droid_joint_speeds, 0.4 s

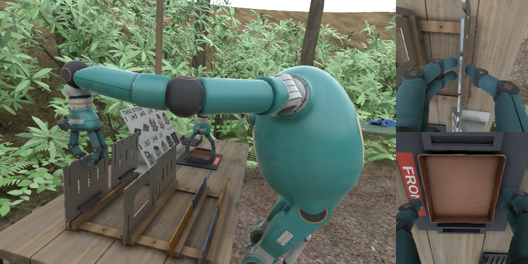R joints 83 43 -72 106 75 -86 65, 426 -69 50, -1 0 -100, 97 25 -1, 120, tips 0 -70 146, 12 68 147, -12 67 147. L joints 71 79 -44 61 -94 100 9, 508 545 182, -8 -1 -100, 98 17 -8, 11, tips 0 14 146, 12 -15 146, -12 -15 146. Torso joints 448. Base. Camera -19 989 448, 39 -88 -25, -91 -42 6

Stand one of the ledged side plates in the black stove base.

[0.16, 0.22, 0.02, 0.21, 0.15, -0.09, -0.97, 0.00, 0.000, -0.006, 0.000, 0.000, 0.007, 0.000, 0.000, 0.008, 0.000, -0.02, -0.01, 0.00, 0.00, 0.00, -0.02, 0.00, 1.00, 0.000, -0.015, 0.000, 0.000, 0.011, 0.000, 0.000, 0.011, 0.000, 0.000, 0.000, 0.000, 0.000]
